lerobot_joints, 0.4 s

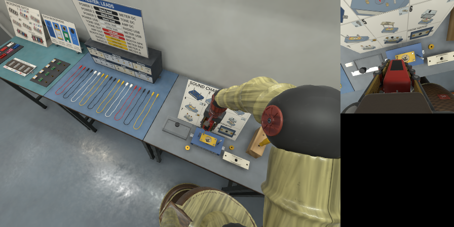R joints -34 9 39 99 0 33 32, 439 275 184, 0 0 -100, 4 -100 0, 41. Torso joints 314. Base. Camera 25 233 987, 38 29 -88, 61 -79 0
{"j1.pos": -34.0, "j2.pos": 9.1, "j3.pos": 38.7, "j4.pos": 99.0, "j5.pos": -0.4, "j6.pos": 33.2, "j7.pos": 32.1, "grip.pos": 31, "t1.pos": 314.0, "forward.pos": 0.0, "left.pos": 0.0, "turn_left.pos": 0.0}

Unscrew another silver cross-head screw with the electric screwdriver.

{"j1.pos": -34.0, "j2.pos": 7.7, "j3.pos": 38.7, "j4.pos": 100.1, "j5.pos": -0.1, "j6.pos": 33.3, "j7.pos": 31.7, "grip.pos": 24, "t1.pos": 313.9, "forward.pos": 0.0, "left.pos": 0.0, "turn_left.pos": 0.0}
